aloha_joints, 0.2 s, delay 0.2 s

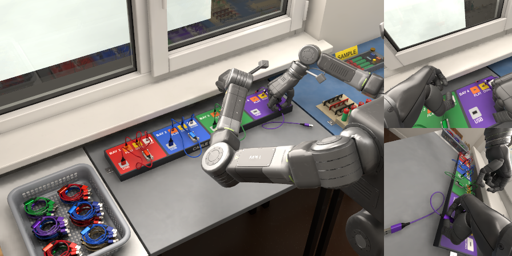R joints 54 19 -40 70 71 -79 -55, 553 -82 32, 0 0 -100, 13 99 0, 2, tips 18 33 107, 19 57 108, 7 44 65, -10 41 58, -21 40 53. L joints 58 23 -53 84 35 -56 55, 639 42 106, 12 -41 -90, -99 1 -14, 6, tips 17 -32 106, 18 -63 108, 6 -44 74, -10 -40 66, -21 -39 60. Torso joints 243. Base. Camera -457 890 1160, 64 -39 -67, -52 -86 0
[1.016, 0.400, -0.927, 1.458, 0.616, -0.975, 0.952, 0.06, 0.017, -0.032, 0.106, 0.018, -0.063, 0.108, 0.006, -0.044, 0.074, -0.010, -0.040, 0.066, -0.021, -0.039, 0.060, 0.937, 0.324, -0.695, 1.216, 1.237, -1.384, -0.951, 0.02, 0.018, 0.033, 0.107, 0.019, 0.057, 0.108, 0.007, 0.044, 0.065, -0.010, 0.041, 0.058, -0.021, 0.040, 0.053, 0.243, 0.000, 0.000, 0.000]

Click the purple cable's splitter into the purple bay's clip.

[1.017, 0.400, -0.927, 1.458, 0.617, -0.975, 0.952, 0.07, 0.017, -0.032, 0.106, 0.018, -0.063, 0.108, 0.006, -0.044, 0.074, -0.010, -0.040, 0.065, -0.021, -0.039, 0.060, 0.937, 0.323, -0.696, 1.214, 1.237, -1.383, -0.952, 0.00, 0.018, 0.034, 0.104, 0.020, 0.052, 0.106, 0.007, 0.045, 0.064, -0.010, 0.042, 0.056, -0.021, 0.041, 0.052, 0.243, 0.000, 0.000, 0.000]
